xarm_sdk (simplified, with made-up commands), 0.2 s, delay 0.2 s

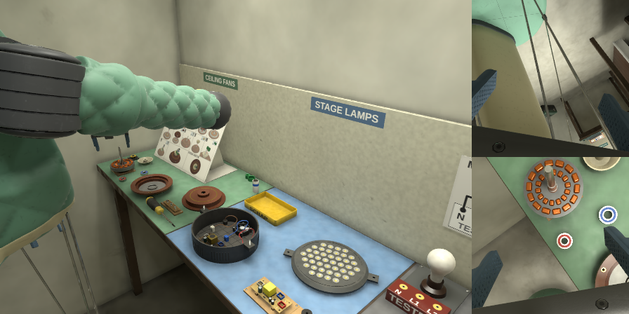R 626 379 163, 25 27 -93, 74 -67 0, 110. L 244 278 -8, -16 -65 -74, 51 -70 50, 110. Base. Camera -180 -766 679, 76 50 -41, 54 -84 -2
right.set_servo_cartesian([626.4, 378.9, 163.1, 179.9, -21.6, 48.2])
right.set_gripper_position(850)
left.set_servo_cartesian([243.6, 277.7, -7.9, 145.8, 26.5, 19.4])
left.set_gripper_position(850)
base.move(0.0, 0.0, 0.0)

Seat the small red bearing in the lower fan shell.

right.set_servo_cartesian([628.0, 369.5, 105.5, 180.0, -21.5, 47.4])
right.set_gripper_position(432)
left.set_servo_cartesian([243.6, 278.0, -8.0, 145.8, 26.5, 19.3])
